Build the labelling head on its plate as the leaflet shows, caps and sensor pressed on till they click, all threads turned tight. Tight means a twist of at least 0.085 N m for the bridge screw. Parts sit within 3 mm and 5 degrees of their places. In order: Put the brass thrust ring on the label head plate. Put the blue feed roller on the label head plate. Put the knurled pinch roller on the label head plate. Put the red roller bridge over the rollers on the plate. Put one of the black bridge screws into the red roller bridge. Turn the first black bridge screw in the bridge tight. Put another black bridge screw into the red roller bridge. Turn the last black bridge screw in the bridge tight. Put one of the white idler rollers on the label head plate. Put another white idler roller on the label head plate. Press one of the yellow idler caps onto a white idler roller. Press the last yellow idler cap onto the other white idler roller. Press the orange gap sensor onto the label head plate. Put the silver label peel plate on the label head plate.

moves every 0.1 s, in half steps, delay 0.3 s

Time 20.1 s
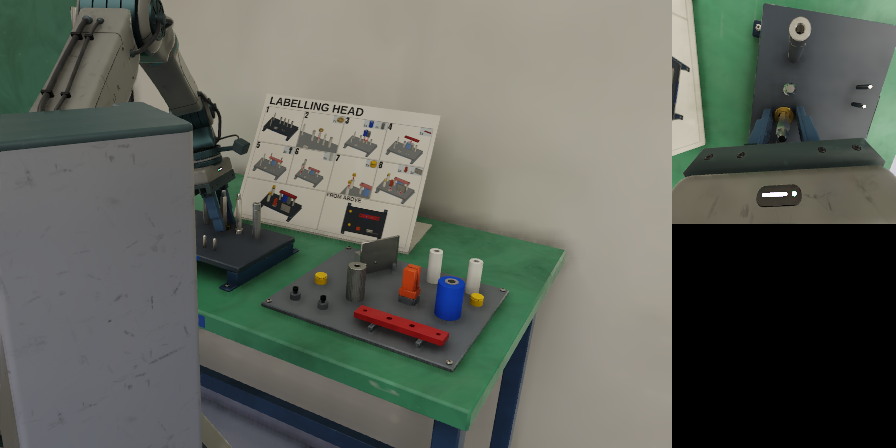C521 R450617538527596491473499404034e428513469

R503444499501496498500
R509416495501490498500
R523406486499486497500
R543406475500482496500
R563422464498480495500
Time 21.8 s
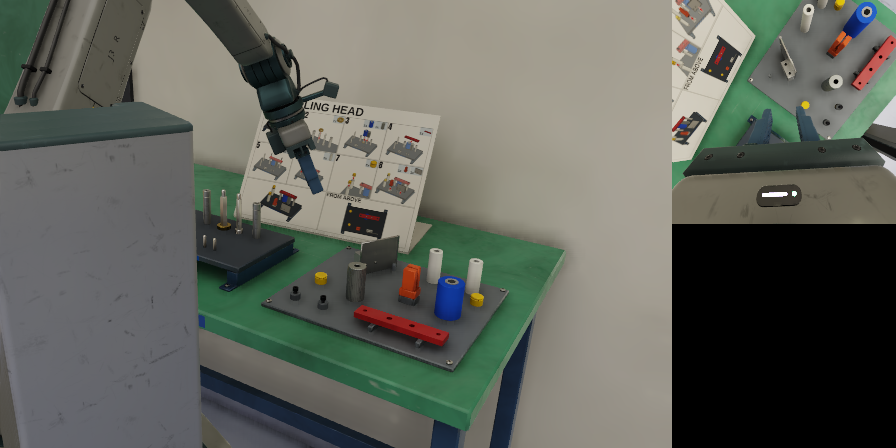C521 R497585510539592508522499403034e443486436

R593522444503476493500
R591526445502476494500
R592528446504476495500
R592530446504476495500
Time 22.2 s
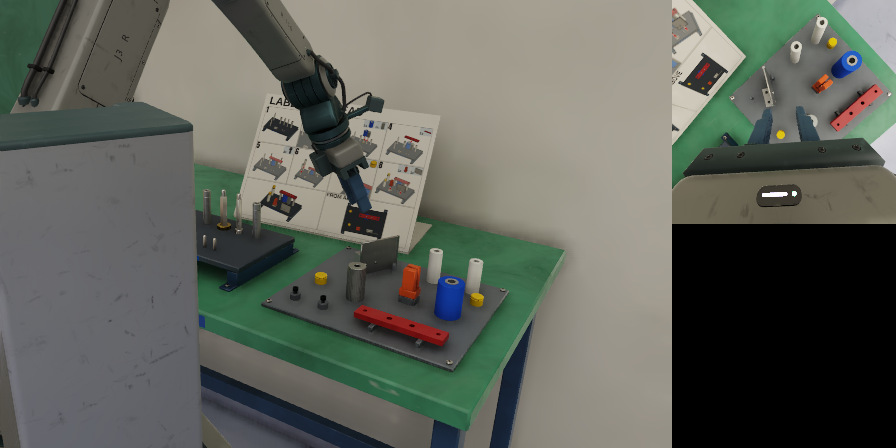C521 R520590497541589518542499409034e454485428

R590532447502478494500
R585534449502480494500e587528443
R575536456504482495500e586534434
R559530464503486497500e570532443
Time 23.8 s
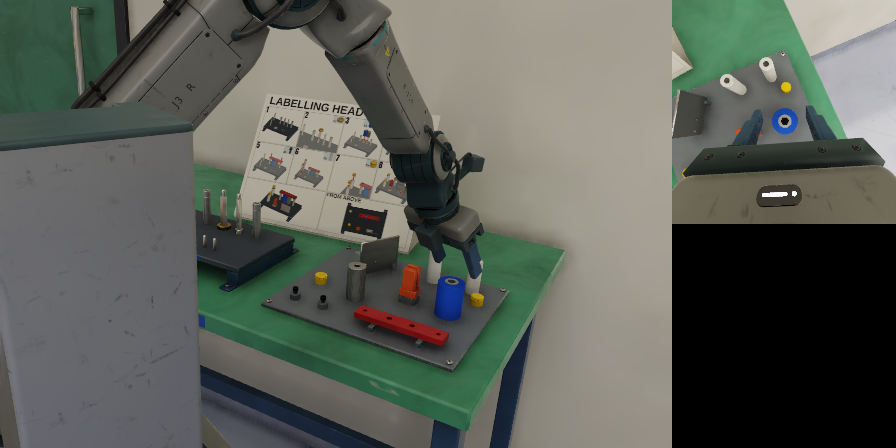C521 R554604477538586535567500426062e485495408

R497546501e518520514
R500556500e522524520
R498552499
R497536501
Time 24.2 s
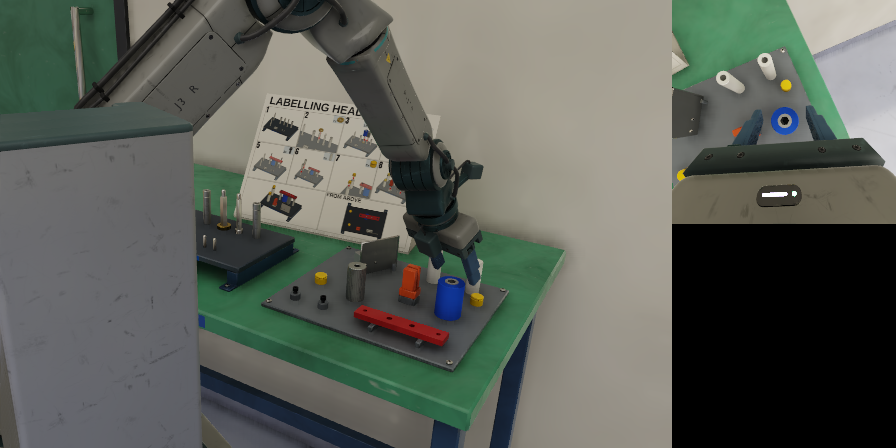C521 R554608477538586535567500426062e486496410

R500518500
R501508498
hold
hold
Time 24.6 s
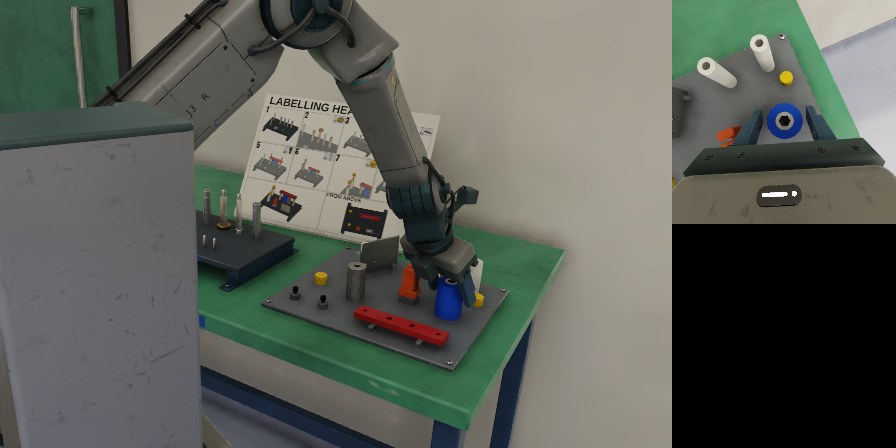C521 R554618477538586535567500426062e489501415

hold
R501498498500500500460
R500498500500500500460
R500500500500500500460
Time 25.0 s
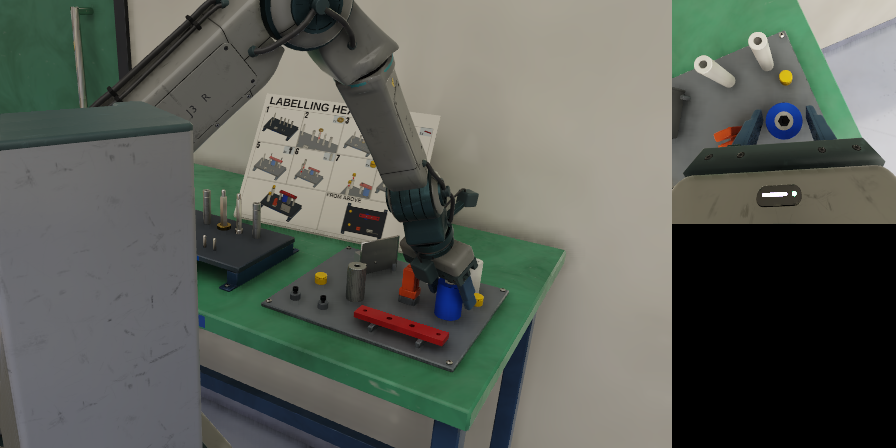C521 R554618476538586535567500426062e489501415

R500500500500500500490
R500490500500500500490
R498470499500502500490
R494444504500504500500
R484420508500508500500
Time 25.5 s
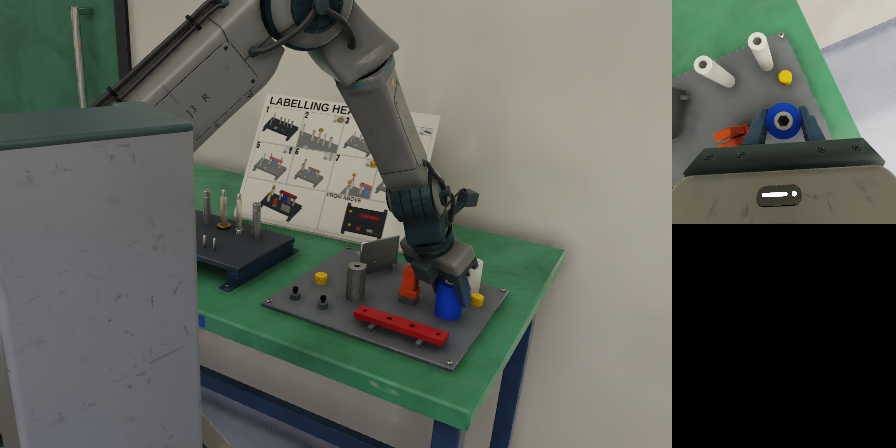C521 R554618476538586534567500426044e489501415

R471410518500512500500
R454410526500514500500
R441420536500514500500
R429430544500514500500
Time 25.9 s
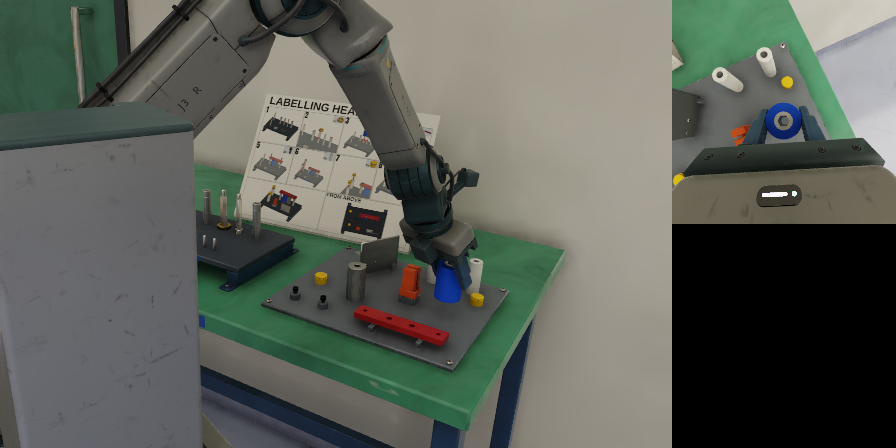C521 R552605478540586533564500423044e482493411

R423444548500516500500
R418454550500516500500
R415460553500518500500
R412466554500518500500
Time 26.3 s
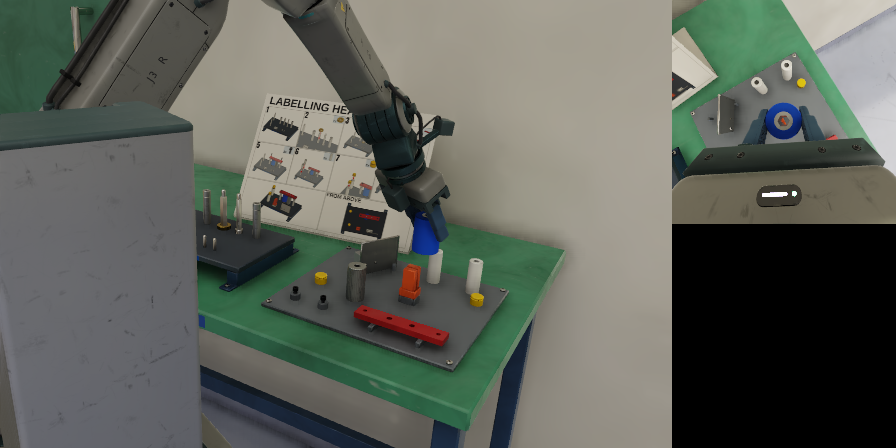C521 R539589486543586529555500417044e467485415

R409474555500518500500
R410480553500518500500
R409484555500518500500
R409488555500516500500
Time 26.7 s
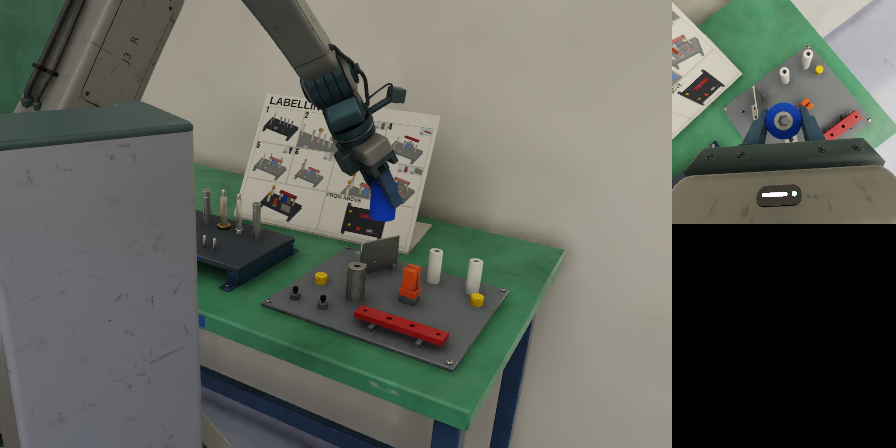C521 R521581497546586523544500410044e455482421

R407492556500516500500
R407496556500518500500
R407498556500518500500
R408500554499516502500
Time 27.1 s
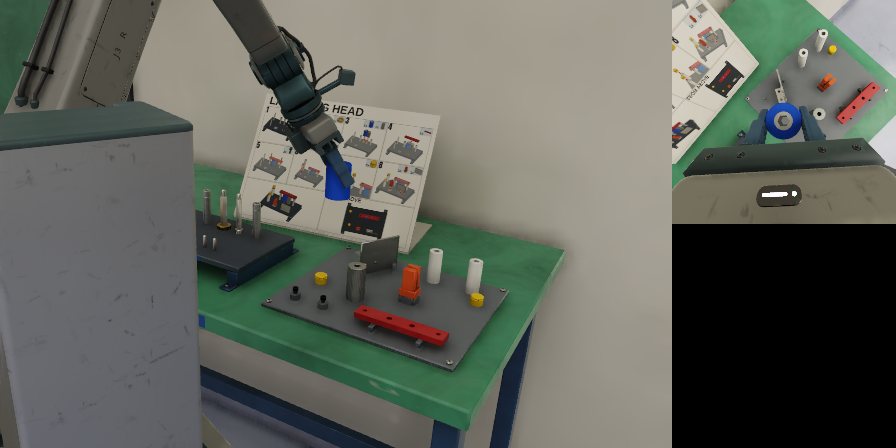C521 R502578508549585516532500405044e448483428

R408504554499516502500e483526551
R407506556500516500500e481530555
R409510557500516500500
R407512556500514500500
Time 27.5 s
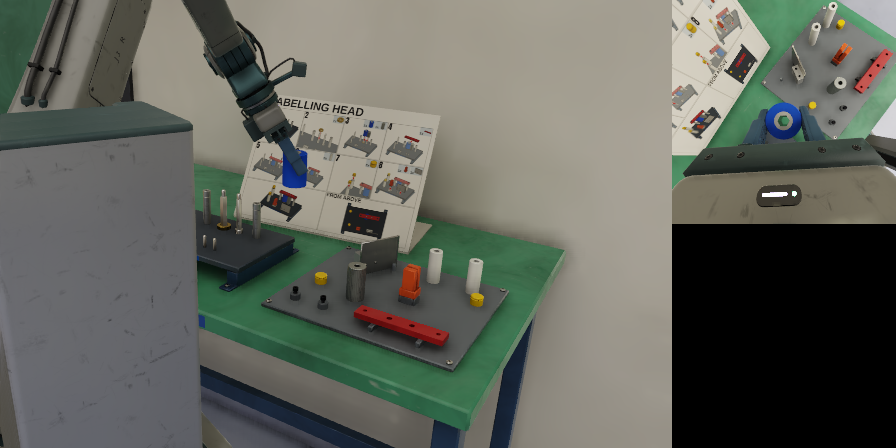C521 R485578518551586510521499402044e444485435

R413516552500514500500
R419520548500512500500
R438522539502510501500
R459522524
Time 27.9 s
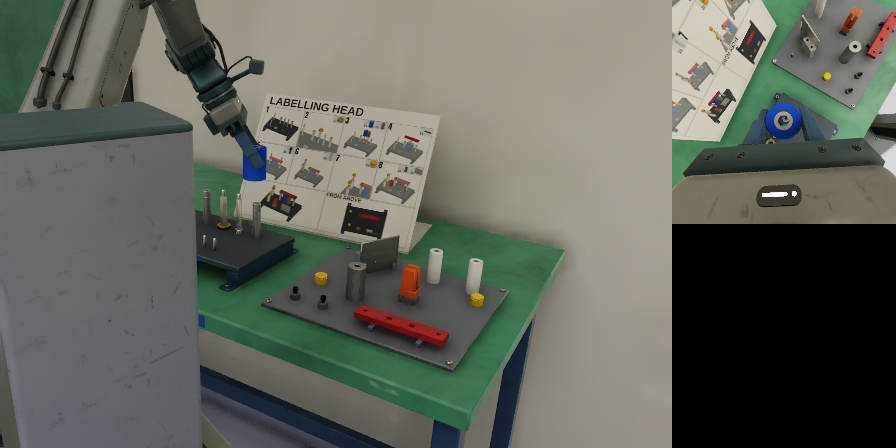C521 R466580530552586504510499401044e439492447

R480518511500502500500
R495514502
R500508500
hold
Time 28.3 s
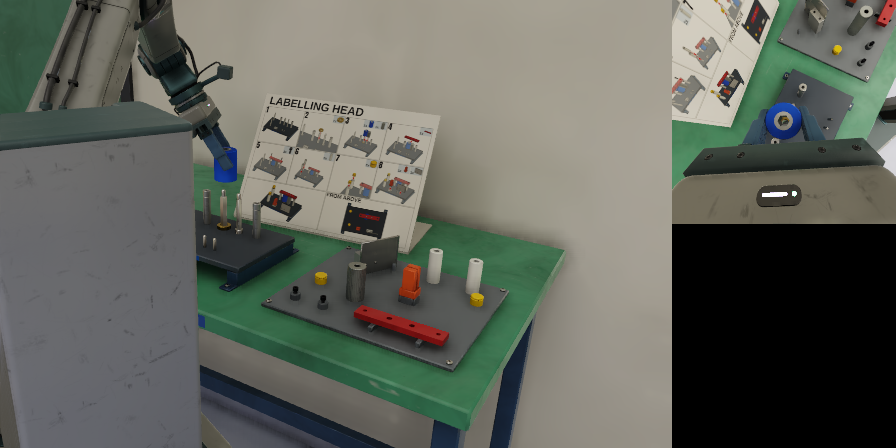C521 R452585539552585501503499400044e433500458

hold
hold
R500506500
R500514500501500498500
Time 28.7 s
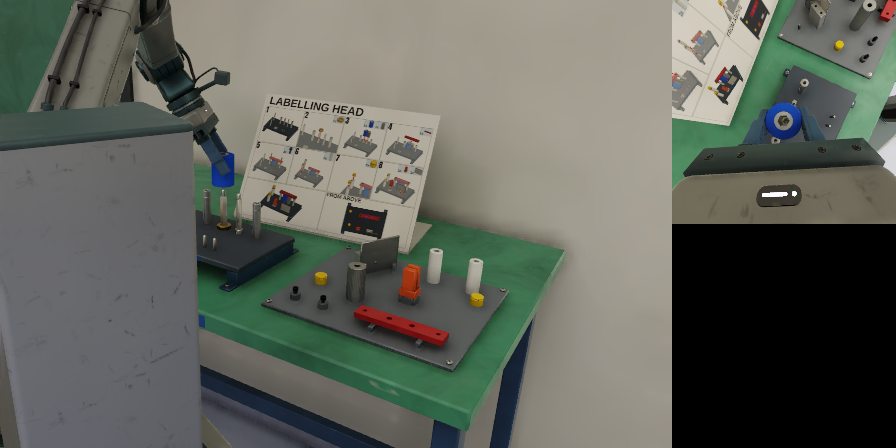C521 R451587539552585500503499400044e433501458

R499516502
R499514502
R500514500
R501516498
R500522500
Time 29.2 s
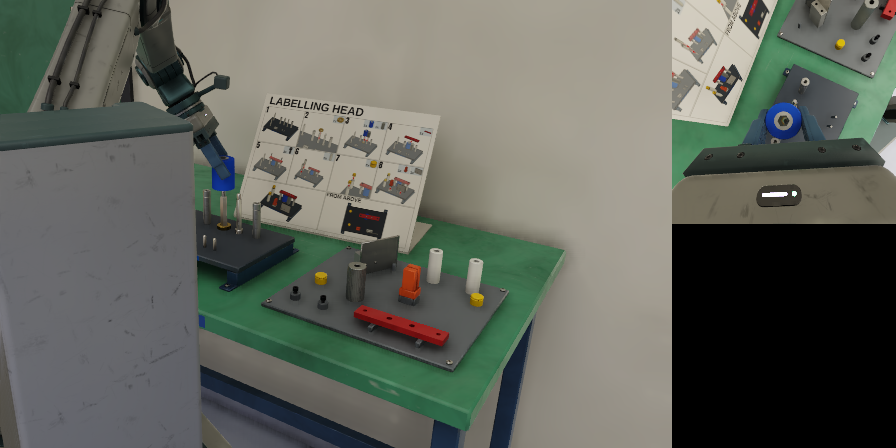C521 R451589539553585501503499400044e432502459

R500530500
R500542500
R500552500
R500554500
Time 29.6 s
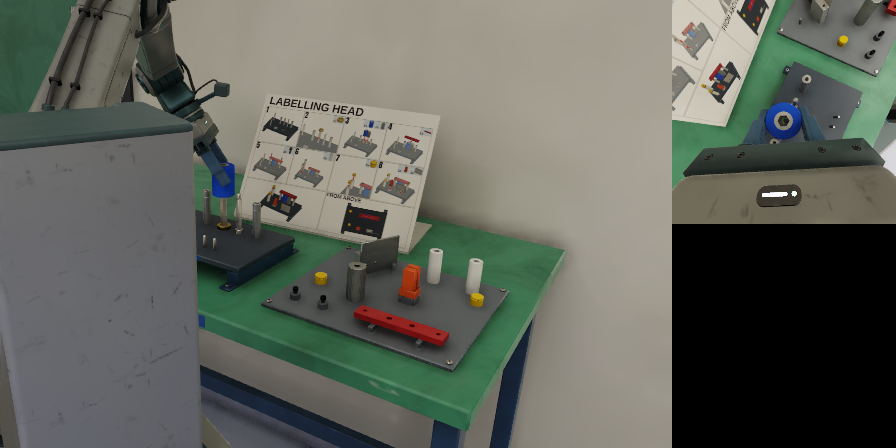C521 R451594539553585500503499400044e432504461

R500548500e506520516
R499536502
R500522500
R500510500
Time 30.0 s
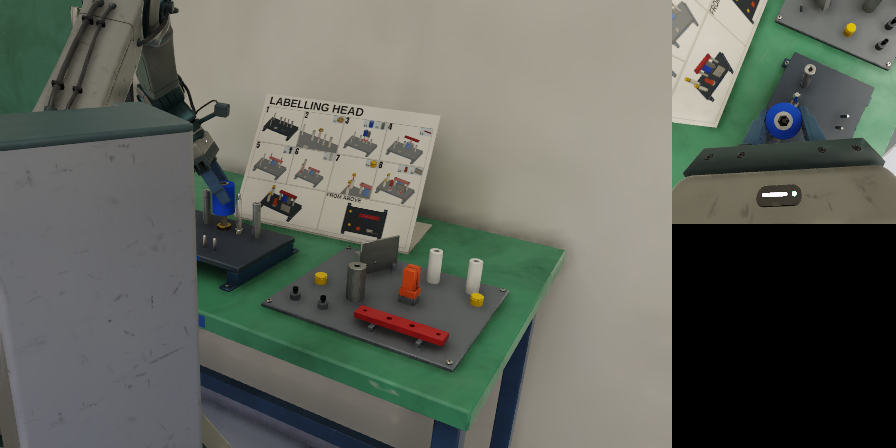C521 R451604539553585500503499400044e433508464

hold
hold
R500504500500500500512
hold
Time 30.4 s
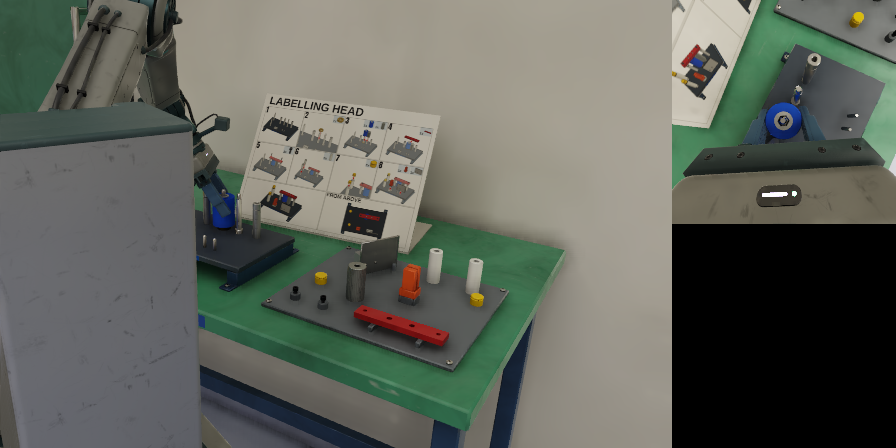C521 R451608539553585501503499400044e433509465

hold
hold
R500488500
R500470500
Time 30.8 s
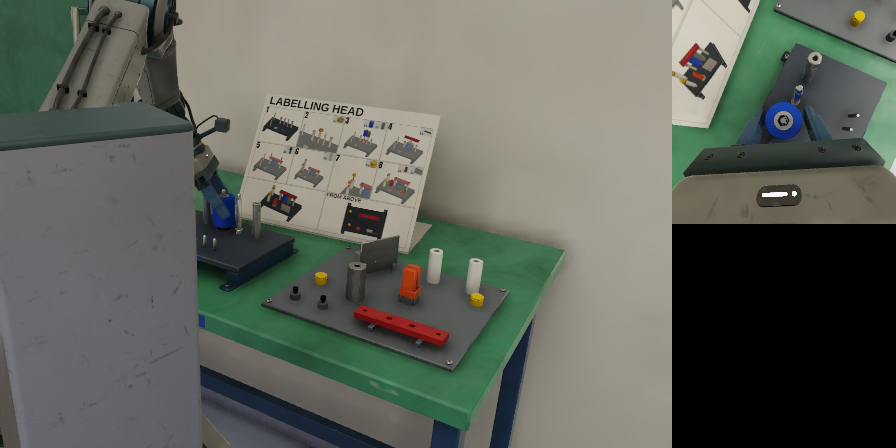C521 R451609539553585501503499400056e433509466

R500444500
R500422500
R514418488499494502500
R540434467499486502500
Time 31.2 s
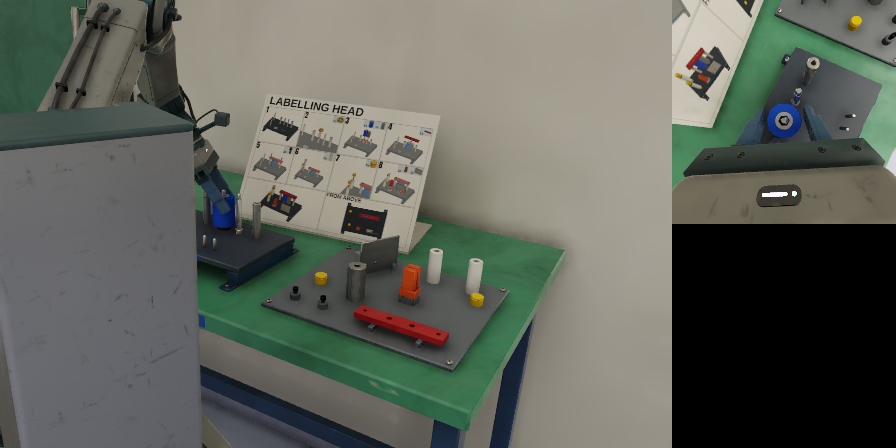C521 R451603539553585501503499400056e433507463

R564458447500480500500
R576480439500476500500
R581494436500472500500
R584502434499472502500
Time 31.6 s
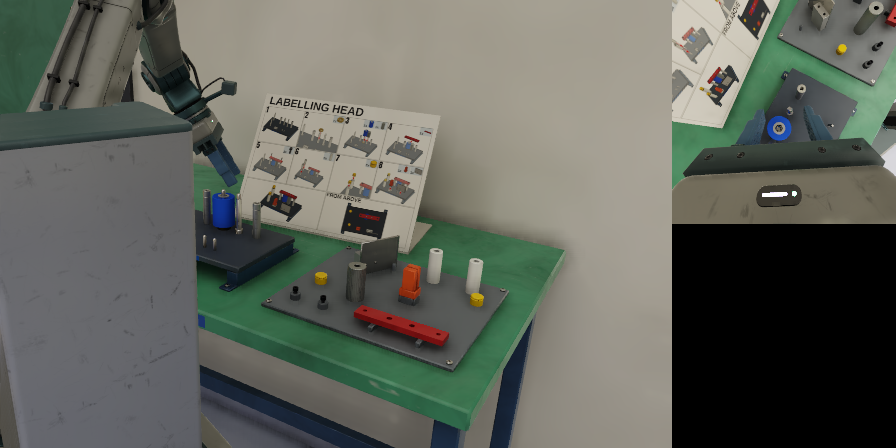C521 R459589533552585505511499401056e436496452

R583506433499470502500e535464432
R580508434499470502500
R580512434500468500500
R580514434500468500500
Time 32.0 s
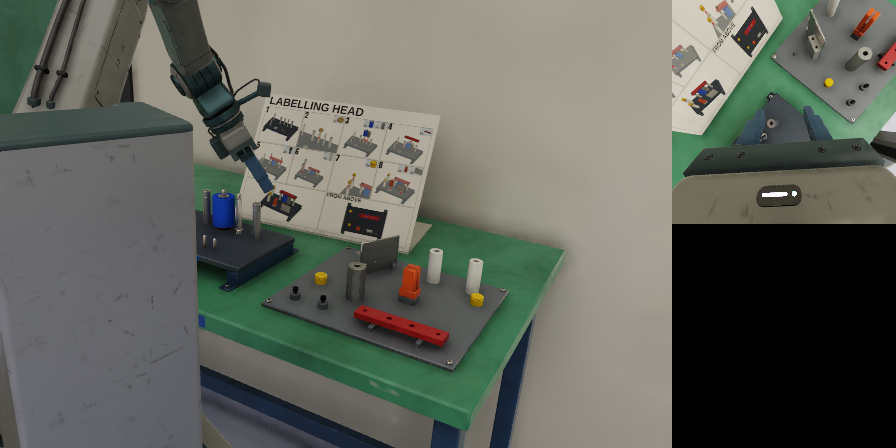C521 R476589519549586516532499405056e443487438

R580518434497470501500
R580520434497470501500
R579524436499470502500
R577528435500472500500
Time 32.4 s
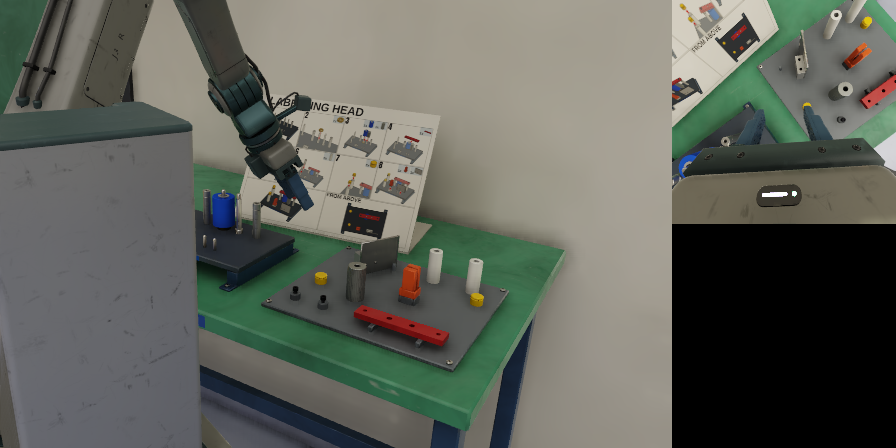C521 R493592505543586526552499415056e448482426

R572534442500476500500
R560540449499478502500
R543538464499484502500
R525532478500490500500
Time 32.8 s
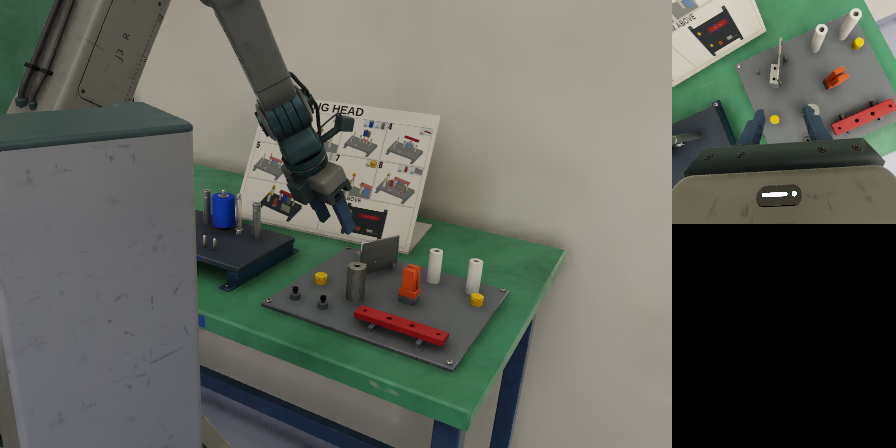C521 R509597492536587534569500427056e457482419

R508522492500494500500
hold
hold
R500500500
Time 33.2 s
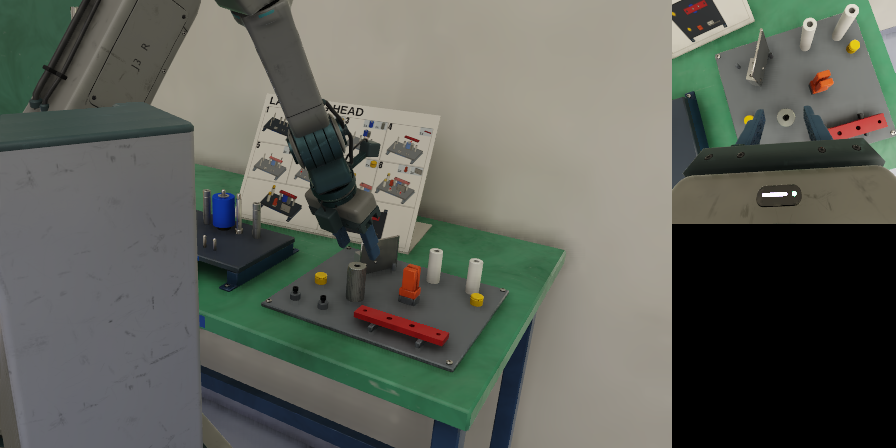C521 R515604487533587537575500433056e463484418

hold
R500508500500500500494
R502524501
R501542503
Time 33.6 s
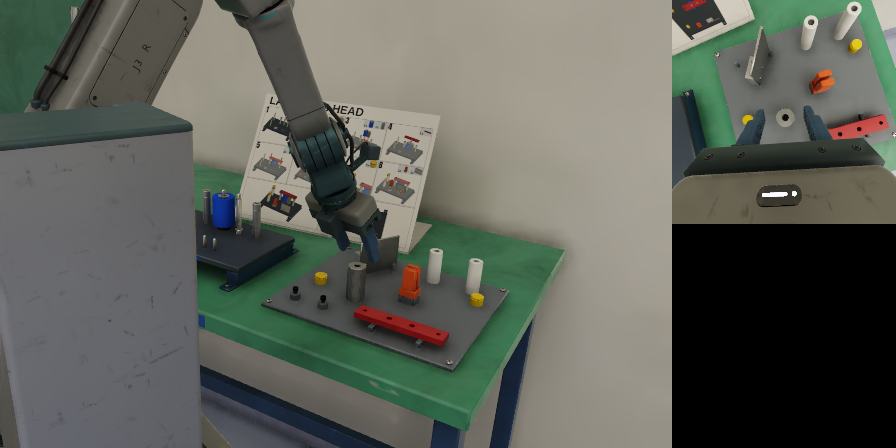C521 R515605487532587537575500434056e464485418

R499550502
R499542502
R500526500
R503514499
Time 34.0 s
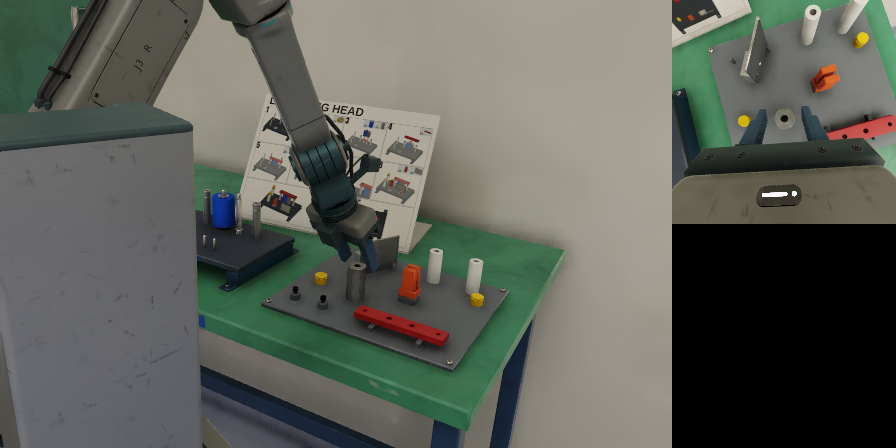C521 R515612487532587537575500434050e461488429

R501506498
hold
hold
hold
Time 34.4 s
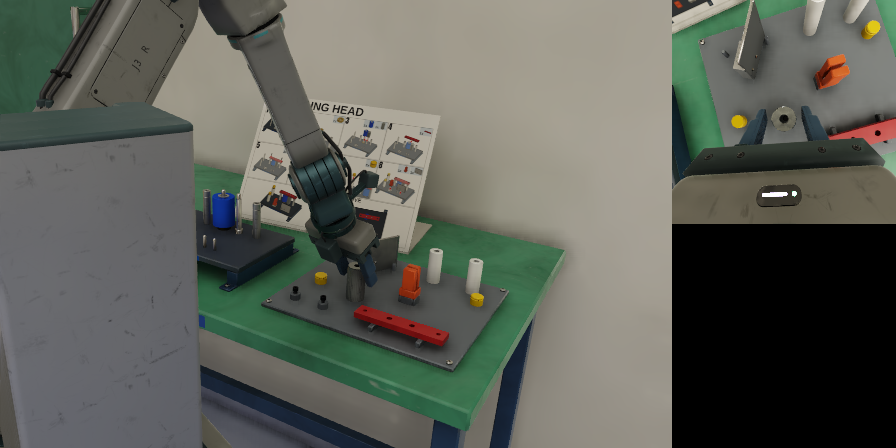C521 R515616487533587537575500434050e459490435

R500500500500500500460
R500500500500500500460
R500500500500500500460
R500500500500500500490
R499488502500502500490
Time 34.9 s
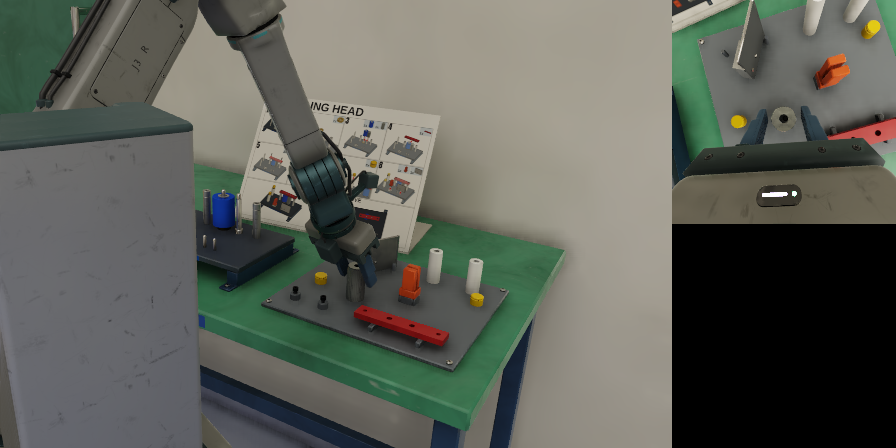C521 R515616487533587537575500434031e458490435

R499468502500508500490
R490444509500516500500
R474424520500528500500
R457418536500538500500
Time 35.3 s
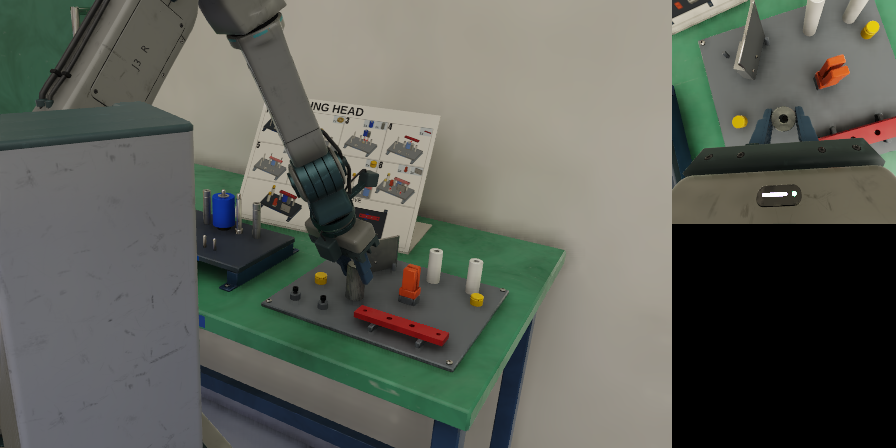C521 R515613487533587536573500432031e459489432

R440426551500544500500e446480495
R431438560500548500500e448492515
R428446563500552500500e455502529
R423454563500554500500e463510541
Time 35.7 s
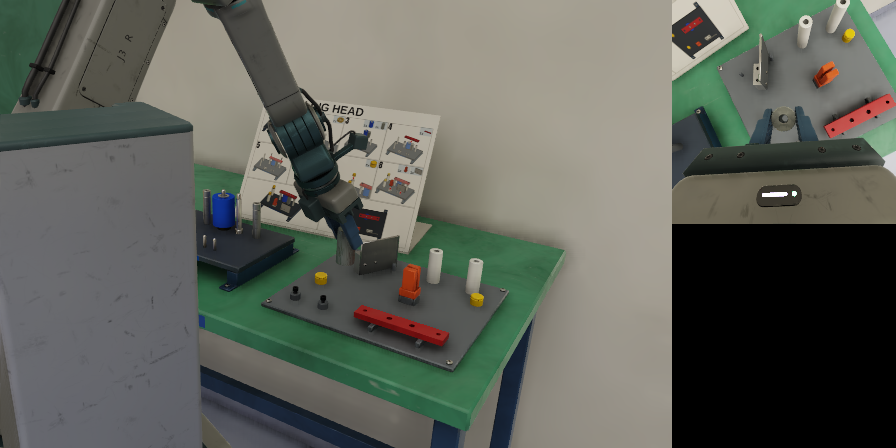C521 R507598494541587527554500416031e451483426

R421460564500554500500
R418466565500554500500
R416472566498552499500
R416476566498552499500
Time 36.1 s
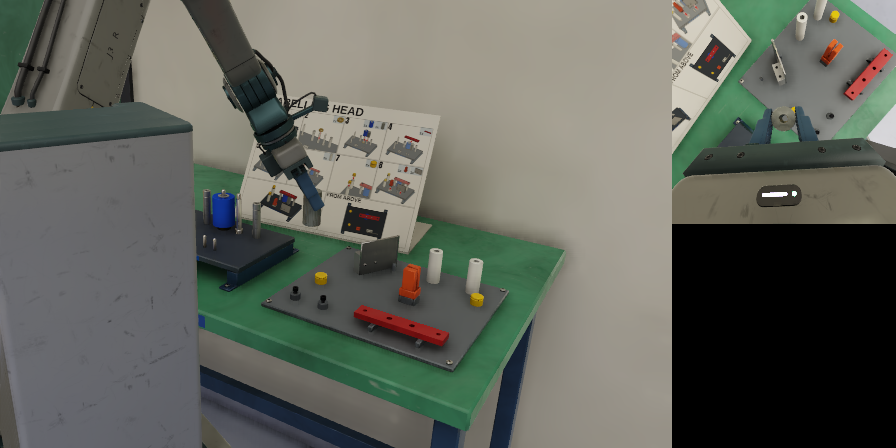C521 R491588507548587509518500402031e443484433

R415480568500550500500
R418486565500546500500
R422492562500540500500
R435502551500532500500
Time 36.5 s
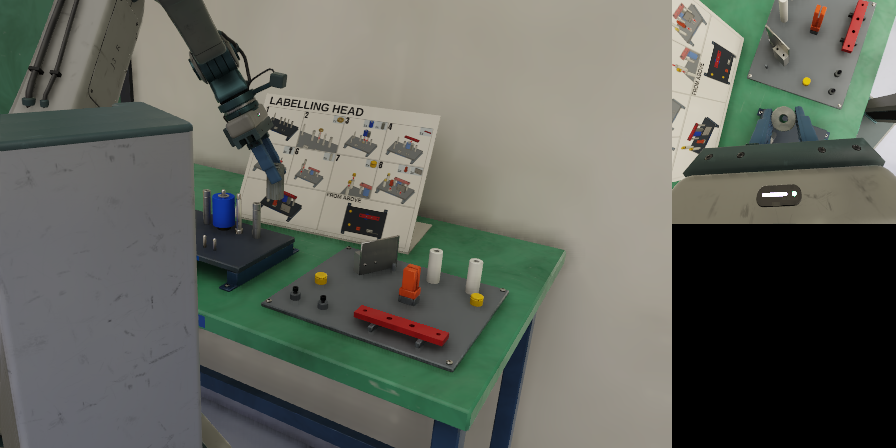C521 R473582521549587489480499402031e437493448

R457514534500522500500
R480516517500512500500
R493512506
R497508501
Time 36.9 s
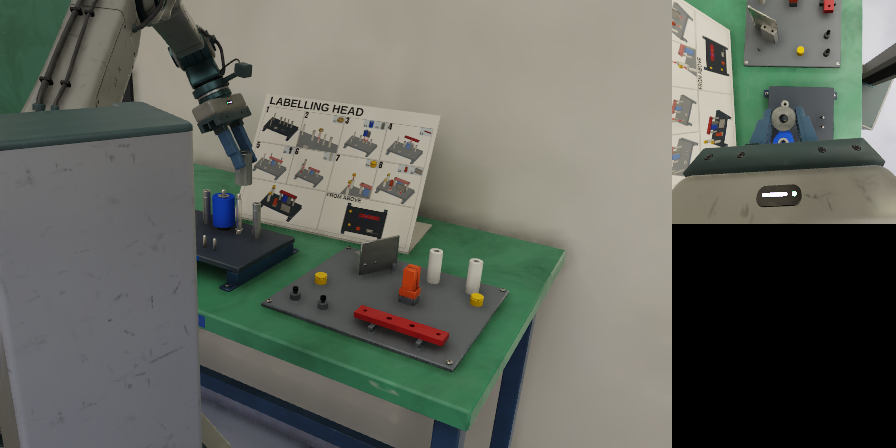C521 R460583532545586478458499409031e432504461

hold
R500500500
hold
hold
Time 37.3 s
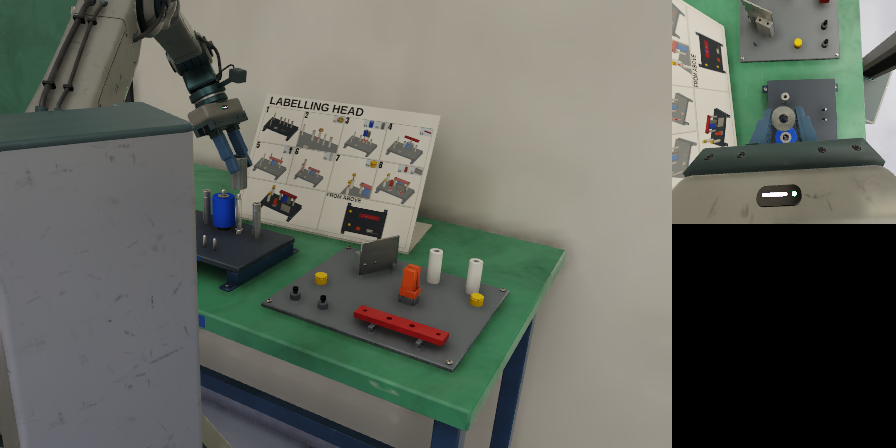C521 R459585533545586477456499410031e431506463

R500508500
R500518500
R500520500
R500516500
R500518500
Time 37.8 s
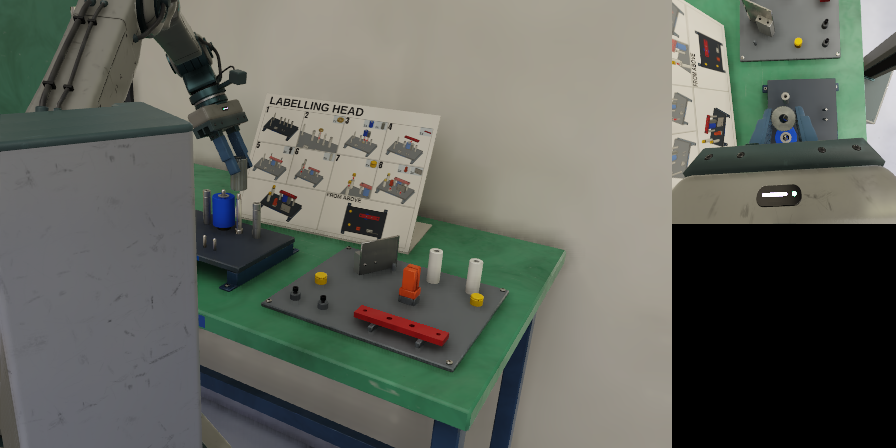C521 R459586533545586477456499410031e431506463

R500526500
R500540500
R500552500
R500558500501500498500
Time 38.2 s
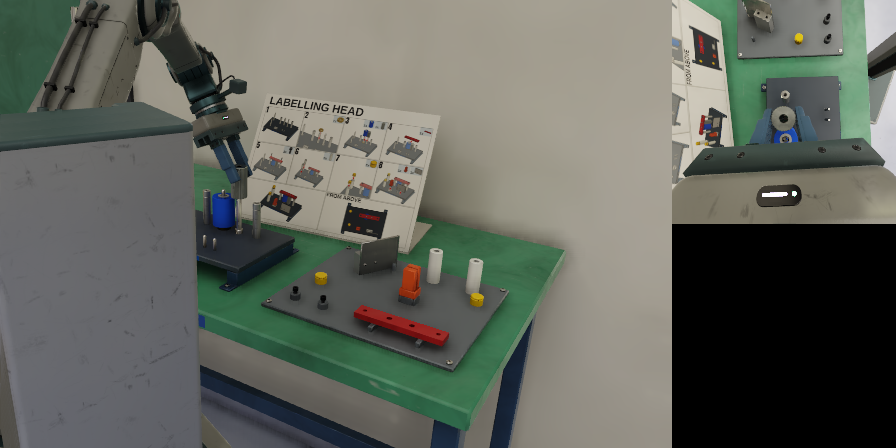C521 R459591533545586477456499410031e431507464

R500558500
R500544500
R500530500e510512508
R500512500e509506504
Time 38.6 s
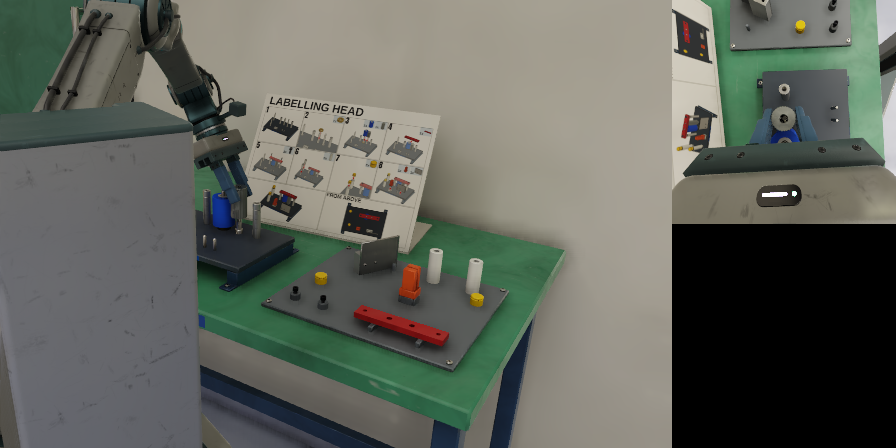C521 R459603533545586477456499410031e431512468

Re504502502
hold
hold
R500502500500500500515
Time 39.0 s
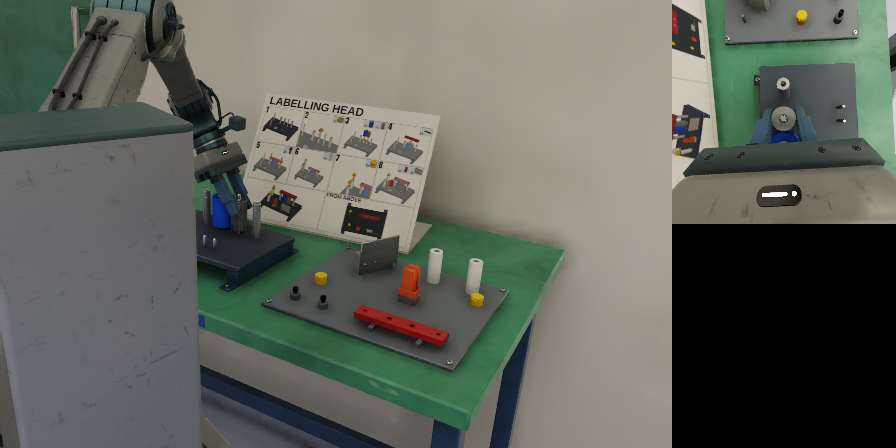C521 R459606533545586477456499410031e432513469

hold
hold
hold
R500488500
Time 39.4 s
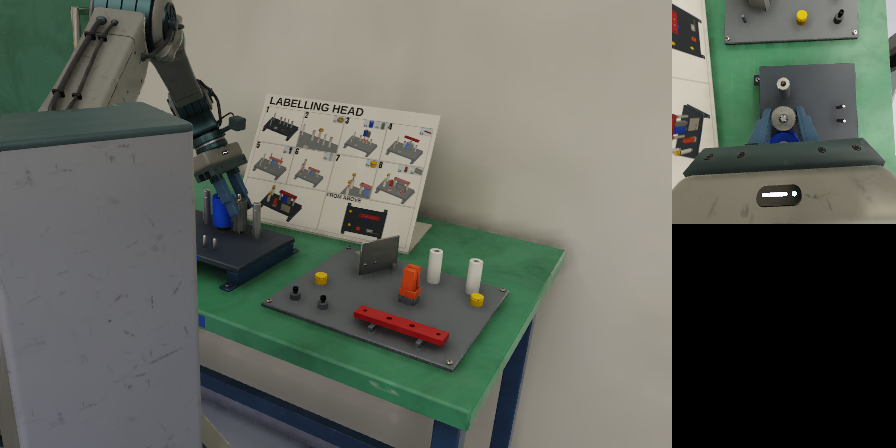C521 R459606533545586477456499410046e432513469

R500468500
R501442498
R504418495
R522420479
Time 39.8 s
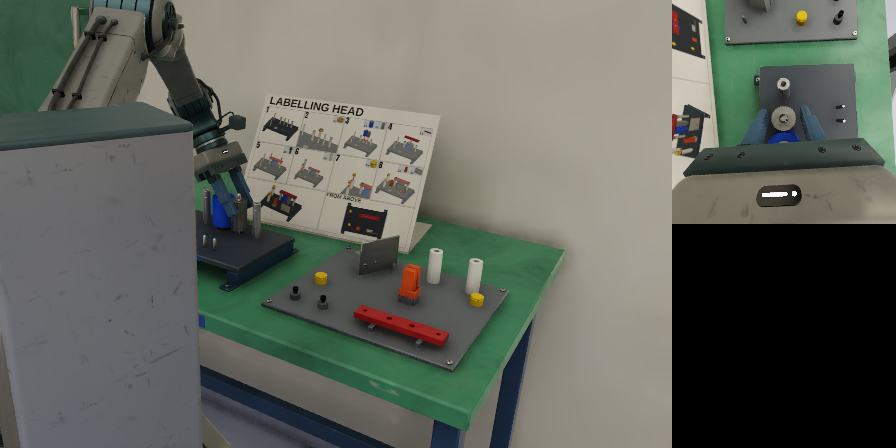C521 R459604533545586477456499410046e432512468

R550446449500502500500
R572474426
R580488419500502500500
R578496418
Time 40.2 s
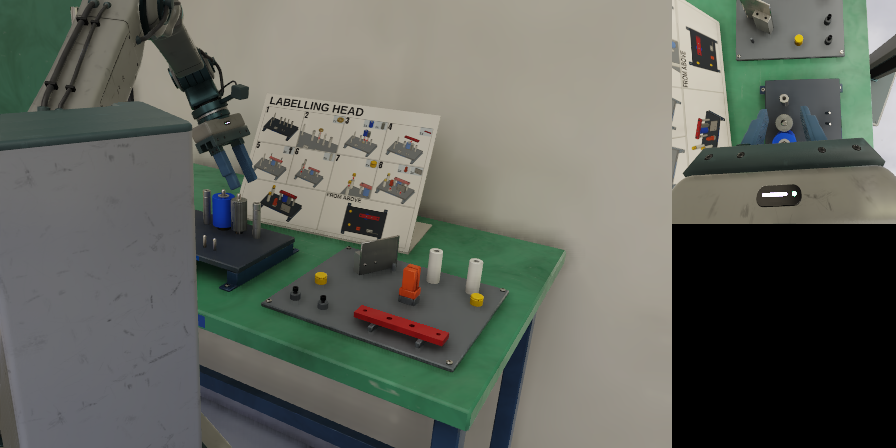C521 R464589528545586477456499410046e434503460

R578502418500502500500
R578504418499502502500
R577506420
R579508420500502500500
